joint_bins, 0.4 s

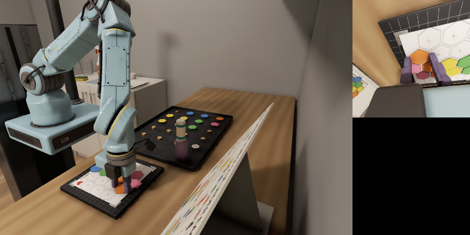R joints -10 55 -36 104 39 45 22, 556 -130 807, 0 0 -100, -100 0 0, 34. Torso joints 516. Base. Camera 883 -437 1184, -45 80 -39, 88 48 -2

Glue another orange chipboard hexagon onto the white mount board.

128 127 128 129 128 127 126 173 128 128 128 128
